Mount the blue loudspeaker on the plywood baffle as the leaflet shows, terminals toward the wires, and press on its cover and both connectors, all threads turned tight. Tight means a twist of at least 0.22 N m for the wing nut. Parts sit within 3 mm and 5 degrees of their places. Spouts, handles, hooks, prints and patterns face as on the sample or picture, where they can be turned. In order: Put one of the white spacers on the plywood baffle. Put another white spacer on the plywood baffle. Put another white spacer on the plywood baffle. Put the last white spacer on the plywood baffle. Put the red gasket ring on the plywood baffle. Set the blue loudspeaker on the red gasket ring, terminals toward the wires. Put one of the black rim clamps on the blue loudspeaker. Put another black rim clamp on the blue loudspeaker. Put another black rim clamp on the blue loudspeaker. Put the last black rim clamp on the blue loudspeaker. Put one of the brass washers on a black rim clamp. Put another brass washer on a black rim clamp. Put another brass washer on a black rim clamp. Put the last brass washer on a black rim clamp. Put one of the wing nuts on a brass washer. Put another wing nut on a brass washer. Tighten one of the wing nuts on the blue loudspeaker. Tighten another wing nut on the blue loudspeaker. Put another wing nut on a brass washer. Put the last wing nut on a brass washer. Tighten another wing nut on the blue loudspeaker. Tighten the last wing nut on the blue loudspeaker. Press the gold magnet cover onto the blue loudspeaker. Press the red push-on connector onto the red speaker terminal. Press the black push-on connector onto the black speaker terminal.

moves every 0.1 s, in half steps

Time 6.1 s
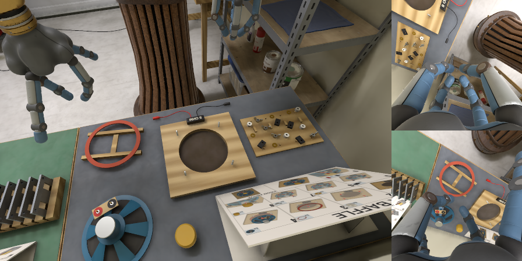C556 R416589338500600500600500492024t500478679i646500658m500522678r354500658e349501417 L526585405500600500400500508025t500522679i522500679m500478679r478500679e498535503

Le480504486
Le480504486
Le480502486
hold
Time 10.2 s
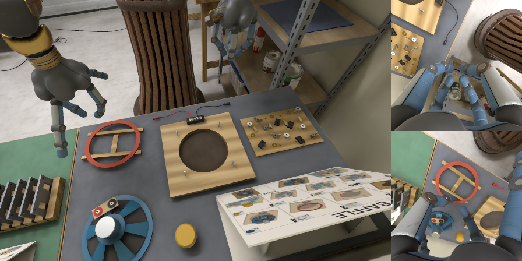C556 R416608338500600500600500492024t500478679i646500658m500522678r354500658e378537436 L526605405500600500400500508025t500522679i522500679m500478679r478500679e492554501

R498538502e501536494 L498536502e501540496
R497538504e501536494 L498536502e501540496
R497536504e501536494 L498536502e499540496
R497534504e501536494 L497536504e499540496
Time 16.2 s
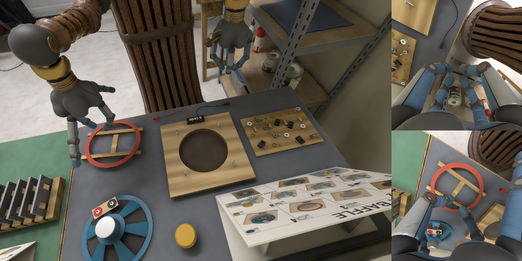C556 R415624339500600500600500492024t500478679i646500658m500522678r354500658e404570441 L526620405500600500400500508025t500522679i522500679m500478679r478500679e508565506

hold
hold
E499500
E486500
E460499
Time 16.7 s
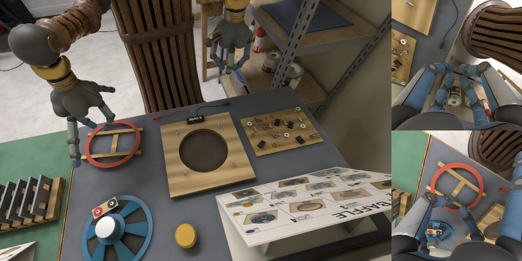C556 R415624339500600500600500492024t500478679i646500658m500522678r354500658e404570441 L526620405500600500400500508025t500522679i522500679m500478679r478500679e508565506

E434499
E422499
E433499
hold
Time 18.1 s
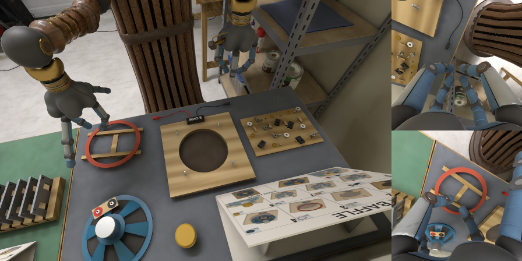C556 R408626339500600500600500491024t500478679i646500658m500522678r354500658e404570442 L531620398500600500401500516025t500522679i522500679m500478679r478500679e511568498

R431522508 L567500422500526500500
R437524508500502500500 L574502416500528500500
R450518506 L574504414500530500500
R467510505499502502500 L575504412498530499500
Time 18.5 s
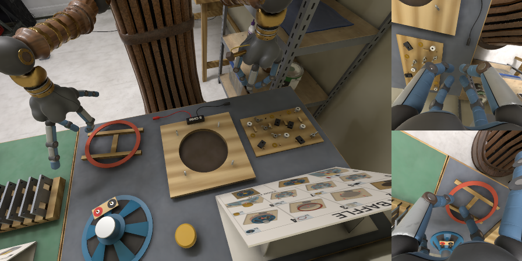C556 R395630340501600501599499490024t500478679i646500658m500522678r354500658e404570443 L547621380499600501407499537025t500522679i522500679m500478679r478500679e517572476

R484504504 L577506412499530498500
L576510414499530498500
L574514414498530499500
L574518416498530499500
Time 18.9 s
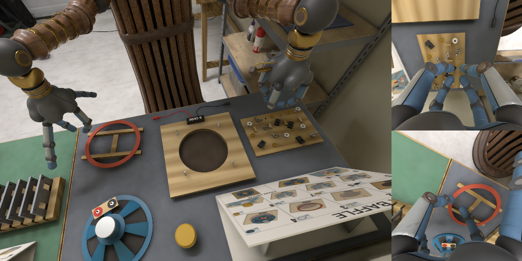C556 R393631340500600500599500489024t500478679i646500658m500522678r354500658e404570443 L564624359499600501419498558025t500522679i522500679m500478679r478500679e524571453

L567520424497526497500
L554518439497522497500
R499500504 L534516462499514498500
L518514482498508499500
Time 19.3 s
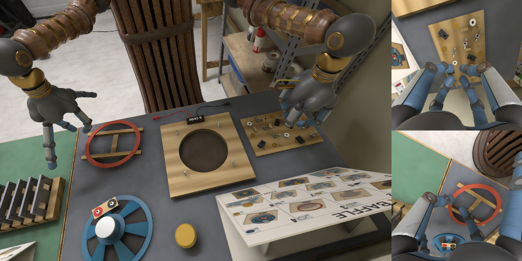C556 R393631340500600500599500489024t500478679i646500658m500522678r354500658e404570444 L576628345499600501429499571025t500522679i522500679m500478679r478500679e530567437

L507510492
L503506497
L502504501499500498500
hold
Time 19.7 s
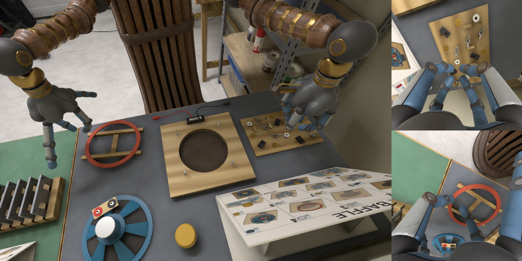C556 R393631340500600500599500489024t500478679i646500658m500522678r354500658e404570444 L578630344500600500431499572025t500522679i522500679m500478679r478500679e531566436

L499498502
hold
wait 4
R501498502
L501500502
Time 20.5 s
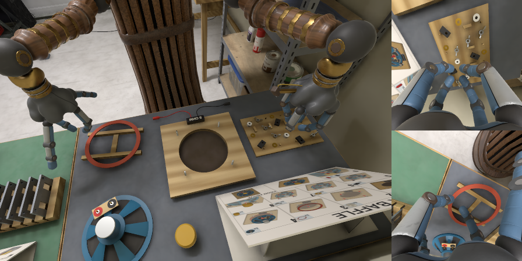C556 R393631340500600500599500489024t500478679i646500658m500522678r354500658e404570444 L578630344500600500431500572025t500522679i522500679m500478679r478500679e531566436

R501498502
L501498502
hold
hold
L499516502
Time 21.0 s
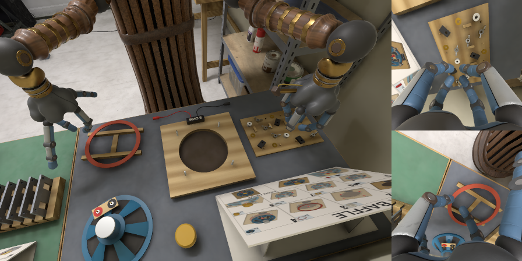C556 R393631340500600500599500489024t500478679i646500658m500522678r354500658e404570444 L578630344500600500431500572025t500522679i522500679m500478679r478500679e531566436

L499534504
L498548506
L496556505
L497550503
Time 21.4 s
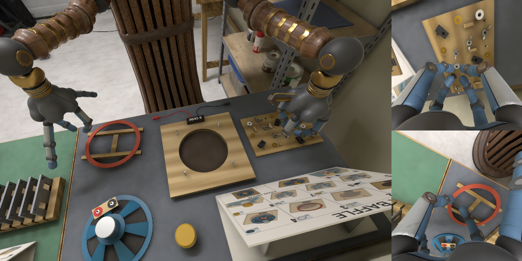C556 R393631340500600500599500489024t500478679i646500658m500522678r354500658e404570444 L578640344500600501431499572025t500522679i522500679m500478679r478500679e531567437

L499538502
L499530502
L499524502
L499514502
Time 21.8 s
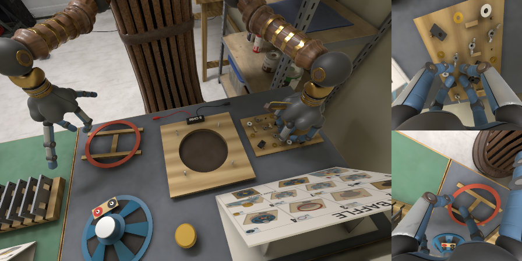C556 R393631340500600500599500489024t500478679i646500658m500522678r354500658e404570444 L577648344500600500431500572025t500522679i522500679m500478679r478500679e531567437

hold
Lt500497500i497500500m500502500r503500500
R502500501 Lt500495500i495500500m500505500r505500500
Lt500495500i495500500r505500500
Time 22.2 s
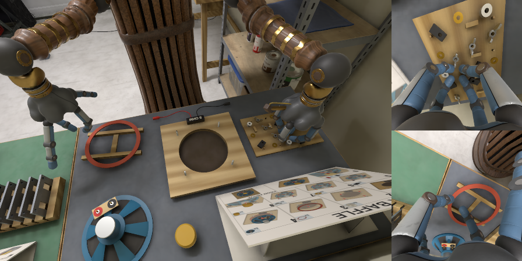C556 R393631340500600500599500489024t500478679i646500658m500522678r354500658e404570444 L577648344500600500431500572021t500519679i520500679m500479679r480500679e531566437

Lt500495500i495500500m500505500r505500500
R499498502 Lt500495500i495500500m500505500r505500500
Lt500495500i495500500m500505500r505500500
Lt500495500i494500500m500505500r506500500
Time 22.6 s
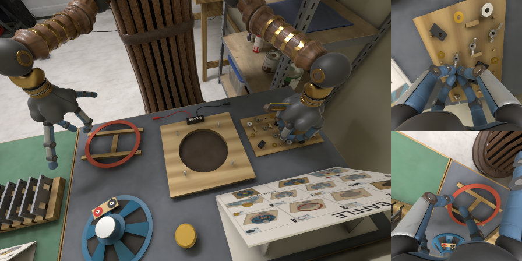C556 R393631340500600500599500489024t500478679i646500658m500522678r354500658e404570444 L577648344500600500431500572008t500513679i514500679m500485679r486500679e531566437

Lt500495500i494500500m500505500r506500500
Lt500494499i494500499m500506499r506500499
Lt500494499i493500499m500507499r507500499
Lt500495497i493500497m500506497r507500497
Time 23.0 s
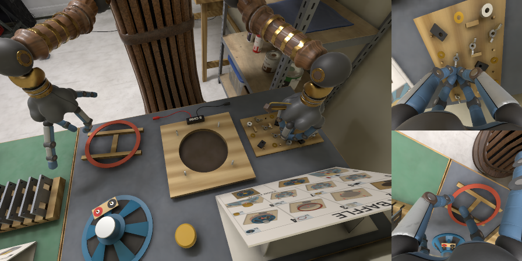C556 R393631340500600500599500489024t500478679i646500658m500522678r354500658e404570444 L577648344500600500431500572003t500511681i512500681m500488681r488500681e531566437

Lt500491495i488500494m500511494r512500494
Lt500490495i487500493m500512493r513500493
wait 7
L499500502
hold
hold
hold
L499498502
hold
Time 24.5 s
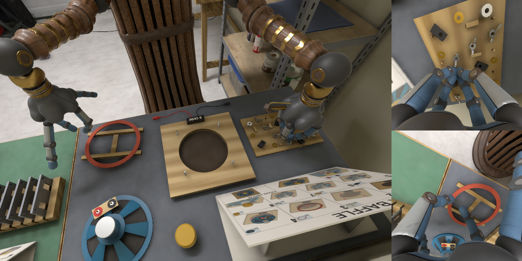C556 R393631340500600500599500489024t500478679i646500658m500522678r354500658e404570444 L577648344500600500431500572002t500510681i511499681m500489680r489499681e531567437

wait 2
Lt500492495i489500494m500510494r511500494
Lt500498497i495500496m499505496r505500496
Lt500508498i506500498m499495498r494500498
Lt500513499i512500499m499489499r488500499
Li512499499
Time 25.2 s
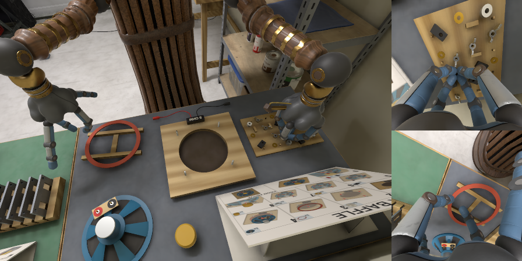C556 R393631340500600500599500489024t500478679i646500658m500522678r354500658e404570444 L577648344500600500431500572012t500516679i515499679m499485678r485500679e531567437

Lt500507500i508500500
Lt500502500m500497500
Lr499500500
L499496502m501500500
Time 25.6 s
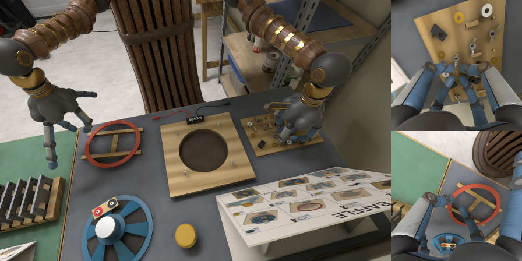C556 R393631340500600500599500489024t500478679i646500658m500522678r354500658e404570444 L577648344500600500431500572026t500523679i523499679m499478679r477499679e531567437

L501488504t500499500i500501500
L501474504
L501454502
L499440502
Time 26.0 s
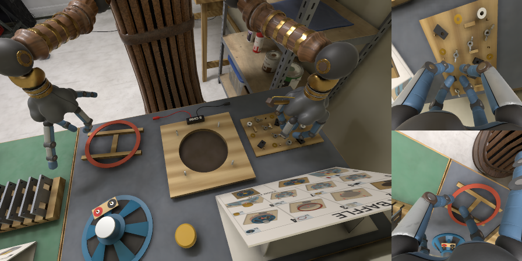C556 R393631340500600500599500489024t500478679i646500658m500522678r354500658e404570444 L578640344500600500431500572025t500522679i523500679m500477679r477499679e531567437

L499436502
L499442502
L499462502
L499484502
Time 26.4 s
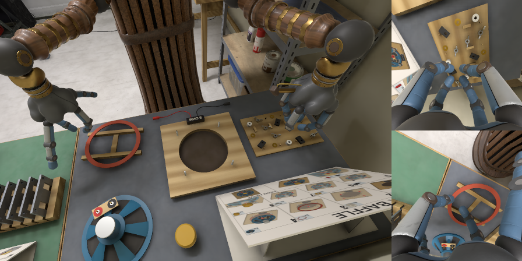C556 R393631340500600500599500489024t500478679i646500658m500522678r354500658e404570444 L577630344500600500431500572025t500522679i523500679m500478679r477499679e531567437

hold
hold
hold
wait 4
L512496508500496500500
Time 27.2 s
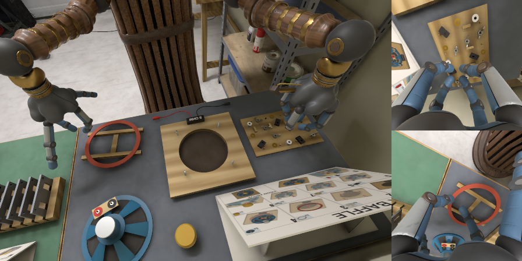C556 R393631340500600500599500489024t500478679i646500658m500522678r354500658e404570444 L577630344500600500431500572025t500522679i523500679m500478679r477499679e531567437

L526492516500490500500
L542490525500482500500
L553490531500476500500
L557492532500476500500
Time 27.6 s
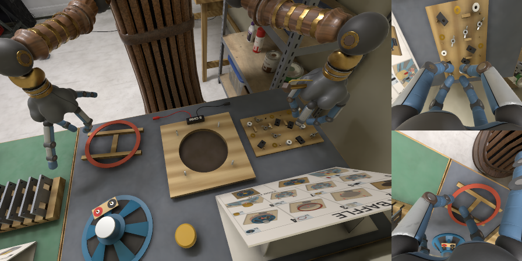C556 R393631340500600500599500489024t500478679i646500658m500522678r354500658e404570444 L586628349500600500422500563025t500522679i523500679m500478679r477499679e533567438

L553496531500478500500
L535504521500486500500
L517510512500492500500
L506508506
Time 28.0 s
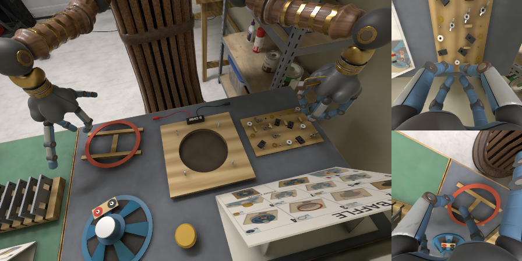C556 R393631340500600500599500489024t500478679i646500658m500522678r354500658e404570444 L595629353499600500415499553025t500522679i523500679m500478679r477499679e534566438

L501504502499498498500
hold
L499500502500500500500
hold
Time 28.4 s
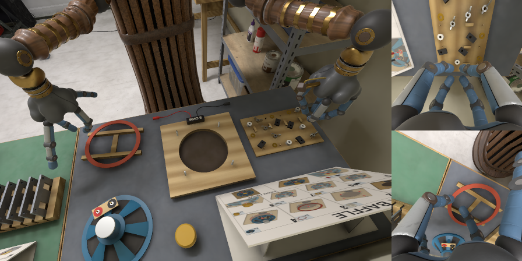C556 R393631340500600500599500489024t500478679i646500658m500522678r354500658e404570444 L595630354500600500415500552025t500522679i523500679m500478679r477499679e534566438

hold
hold
hold
hold
L499514504
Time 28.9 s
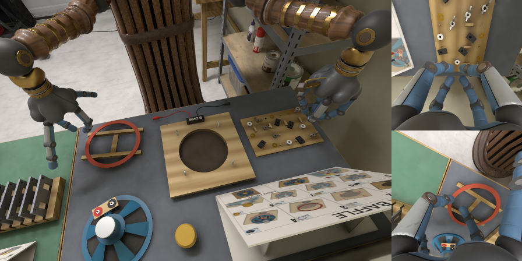C556 R393631340500600500599500489024t500478679i646500658m500522678r354500658e404570444 L595630353500600500415500552025t500522679i523500679m500478679r477499679e534566438

L499534504
L499550504
L497556503
L497550503
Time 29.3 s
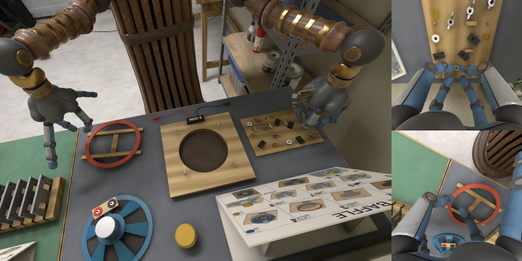C556 R393631340500600500599500489024t500478679i646500658m500522678r354500658e404570444 L595642354499600500415499552025t500522679i523500679m500478679r477499679e534567438

L499538502
L499530502
L499524502
L499514502
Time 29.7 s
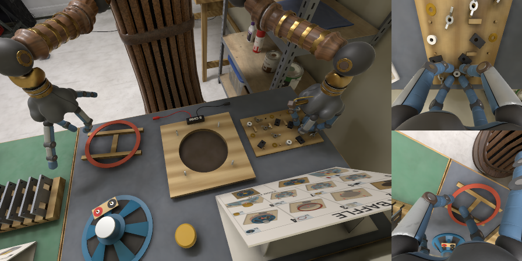C556 R393631340500600500599500489024t500478679i646500658m500522678r354500658e404570444 L595648354500600500415500552025t500522679i523500679m500478679r479498679e535566438

Lr499502500
hold
Lt500495500i495500500m500505500r504502500
hold
Lt500495500i495500500m500505500
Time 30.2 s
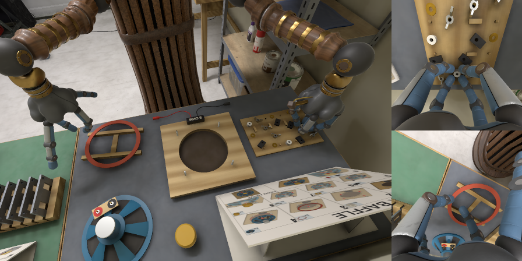C556 R393631340500600500599500489024t500478679i646500658m500522678r354500658e404570444 L595648354500600500415500552018t500519679i520500679m500481679r481499679e535566438

Lt500495500i495500500m500505500r505501500
Lt500495500i495500500m500505500
Lt500499499i499500499m500501499r501500499
Lt500496497i495500496m500506496r505500496
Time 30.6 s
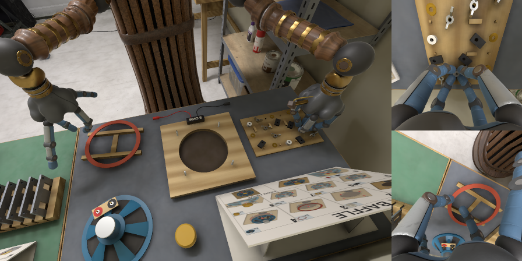C556 R393631340500600500599500489024t500478679i646500658m500522678r354500658e404570444 L595648354500600500415500552014t500516680i517500680m500483680r483500680e535566438

Lt500494496i492500495m500509495r508500495
Lm500508496r507500496
Lr506500497
hold
